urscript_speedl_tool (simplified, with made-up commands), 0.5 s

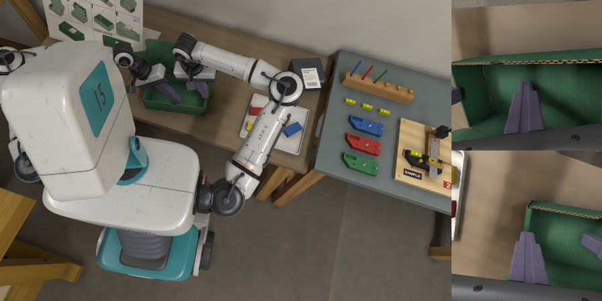R -35 852 555, 18 98 7, -98 17 13, 0. L -147 912 572, 54 84 -5, -83 54 10, 0. Base. Camera 929, 4 93 36, 100 -5 0

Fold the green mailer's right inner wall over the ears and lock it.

right: speedl(in_tool([0.004, 0.008, 0.044, 0.00, 0.00, 0.00]), a=5)
right: rq_move(255)
left: speedl(in_tool([0.001, 0.000, 0.001, 0.00, 0.00, 0.00]), a=5)
left: rq_move(255)
set_base([0.000, 0.000, 0.000])
